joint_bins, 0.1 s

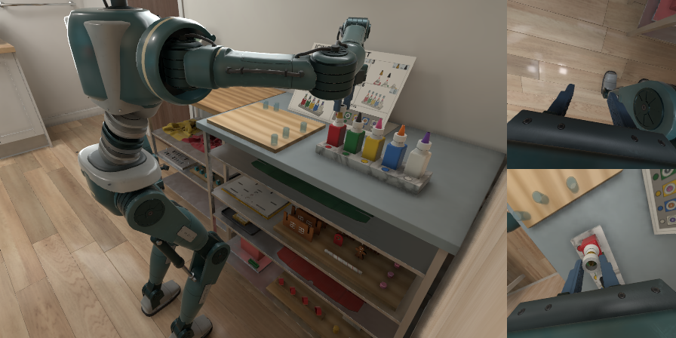R joints 90 64 -81 89 -90 100 -52, 477 -396 1015, -1 0 -100, 97 -23 -1, 30. L joints 26 40 -117 73 -162 28 -86, 144 290 462, -1 0 -100, -1 -100 0, 61. Torso joints 395. Base. Camera -311 -790 1309, 61 59 -53, 70 -71 1

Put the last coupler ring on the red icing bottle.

125 128 127 129 127 125 128 53 128 128 128 128 128 128 128 142 128 128 128 128
